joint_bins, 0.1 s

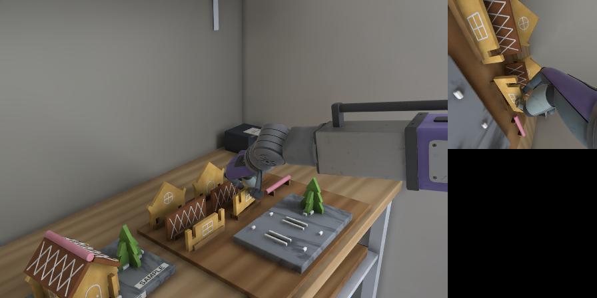R joints -2 80 121 -38 -43 4, 764 -65 78, 6 -57 -82, 99 11 0, 0, tips 16 42 121, 16 62 122, 6 36 82, -8 29 71, -16 30 61. Torso joints 695. Base. Camera 297 599 506, 59 -72 -37, -78 -63 -2

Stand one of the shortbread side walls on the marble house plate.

131 128 119 145 136 104 0 128 128 128 128 128 128 128 128 127 128 128 127 128 128 128 128 128 128 128
